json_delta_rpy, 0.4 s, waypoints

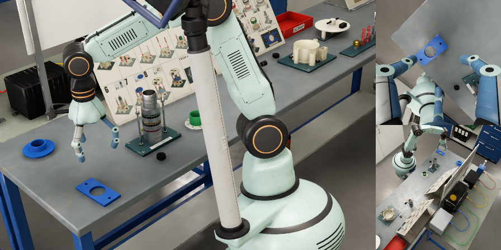R 256 350 135, 0 0 -100, 42 -91 0, 95, tips 0 -55 146, 48 28 146, -48 28 146. Base. Camera -821 972 910, 64 -57 -51, -69 -72 -5

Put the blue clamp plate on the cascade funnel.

{"arm": {"position": {"x": -2.2, "y": 9.4, "z": -89.8}, "rotation": {"roll": 0.7, "pitch": 0.2, "yaw": -20.3}, "thumb": {"thumb_x": 0.0, "thumb_y": -0.2, "thumb_z": 0.0}, "index": {"index_x": 0.0, "index_y": -0.4, "index_z": 0.2}, "middle": {"middle_x": -0.5, "middle_y": 0.2, "middle_z": -0.1}}, "base": {"forward": 0.0, "left": -0.2, "turn_left": 0.0}}
